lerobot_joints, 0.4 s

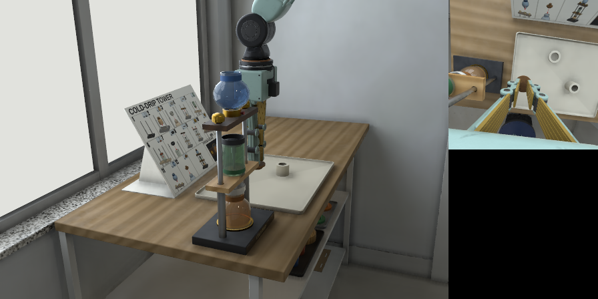R joints -3 56 88 0 35 3, 908 39 142, 1 0 -100, -1 -100 0, 20. Torso joints 235. Camera 482 1164 546, 40 -86 -31, -91 -41 -3
{"j1.pos": -2.6, "j2.pos": 56.2, "j3.pos": 88.3, "j4.pos": -0.1, "j5.pos": 34.8, "j6.pos": 3.1, "grip.pos": 11, "t1.pos": 234.7}

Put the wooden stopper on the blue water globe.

{"j1.pos": -2.7, "j2.pos": 49.6, "j3.pos": 87.2, "j4.pos": -0.1, "j5.pos": 43.2, "j6.pos": 3.2, "grip.pos": 7, "t1.pos": 234.7}
